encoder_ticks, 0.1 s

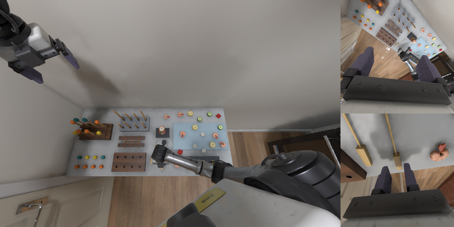R joints -5 0 -41 90 11 -91 -109, 234 22 63, -22 13 -97, -50 -87 0, 30. L joints 107 26 -92 79 -76 98 -127, 593 134 637, 0 0 -100, 0 -100 0, 94. Torso joints 741. Base. Head -30 69. Camera 208 -28 924, 31 -18 -93, -50 -86 0
1992,2049,1578,3068,2171,1014,809,30,3261,2347,998,2944,1180,3162,604,94,741,0,0,2048,1705,2830

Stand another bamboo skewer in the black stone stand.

1995,2049,1577,3041,2172,1038,805,30,3261,2347,998,2943,1180,3162,604,94,741,0,0,2048,1705,2830
